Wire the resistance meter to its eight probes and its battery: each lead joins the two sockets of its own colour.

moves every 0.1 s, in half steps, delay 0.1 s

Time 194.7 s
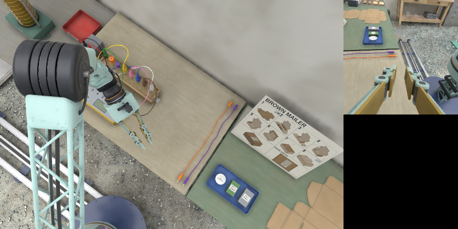C573 R500783295546558433418500443023e458624307

R570504459499558499500
R571504458501556499500
R571506458501554499500
R570508453500554500500
R570514453499552499500
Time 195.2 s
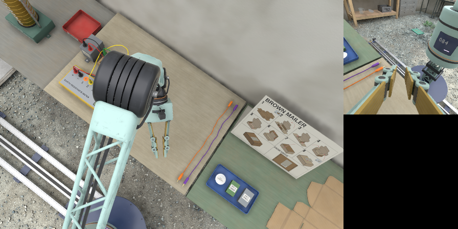C573 R518783284507558419400500492024e494629303

R571520449499552499500
R571530446500550500500
R574538446500548500500
R568552446500546500500
R560572449500540500500
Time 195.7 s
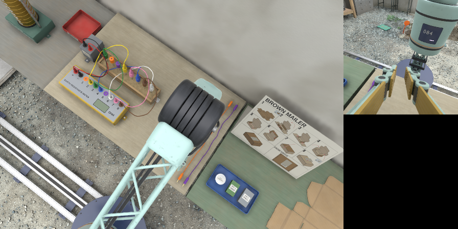C573 R536790271468557424408500538024e530638289

R543580458500526500500
R525572471500510497500
R510546487501500496500
R503520497
hold
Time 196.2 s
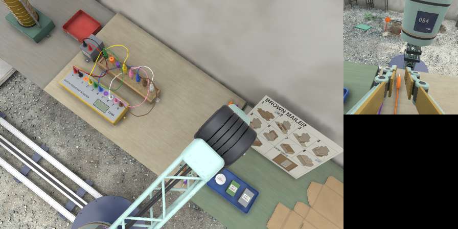C573 R546807262452556432418499557024e551653281

R499500501
hold
R500508500
R500522500501502499500
R500534500
